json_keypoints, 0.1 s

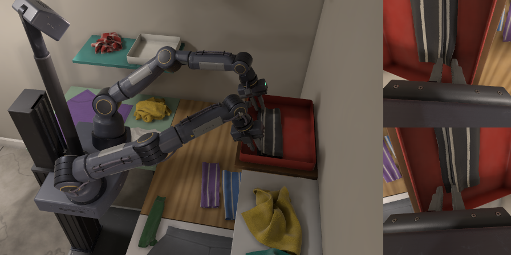R 717 9 1165, 40 8 -91, 91 -5 40, 17. L 723 243 1165, 39 -2 -92, -92 5 -40, 17. Base. Camera 647 -918 2154, -13 70 -70, 99 16 -2
{"right": {"points": [668.3, -0.7, 1274.3, 700.0, 9.8, 1157.6, 733.6, 7.9, 1172.3]}, "left": {"points": [675.7, 245.4, 1275.6, 706.3, 243.5, 1158.2, 739.9, 241.6, 1172.6]}, "base": [0.0, 0.0, 0.000]}

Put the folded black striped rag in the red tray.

{"right": {"points": [665.2, -0.7, 1281.9, 694.8, 10.1, 1164.5, 731.2, 8.0, 1180.2]}, "left": {"points": [674.1, 245.2, 1283.8, 703.0, 243.8, 1165.6, 739.4, 241.7, 1181.2]}, "base": [0.2, 0.0, 0.000]}
